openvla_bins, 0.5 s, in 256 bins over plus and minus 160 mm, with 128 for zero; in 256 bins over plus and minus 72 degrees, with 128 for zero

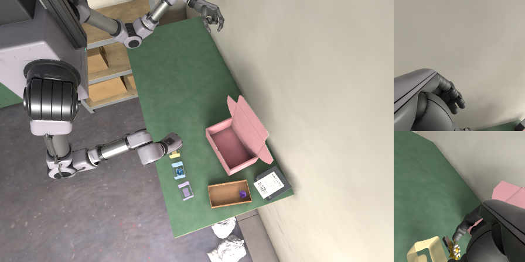R -112 70 1021, 9 37 93, 59 -77 24, 16, tips 14 25 124, 22 66 125, 5 45 63, -12 43 56, -28 41 51. L 78 -466 971, 22 96 17, -97 23 -8, 31, tips 15 -24 124, 23 -70 125, 5 -70 125, -11 -40 66, -27 -37 59. Base. Camera 1057, -3 -44 -90

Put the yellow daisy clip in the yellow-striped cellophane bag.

123 125 130 128 127 127 4 128 123 129 129 133 130 128 128 129 128 128 128 128 127 128 128 128 128 128 128 128 82 128 128 128 128 128 128 128 128 128 128 128 128 128 128 128 128 128 128
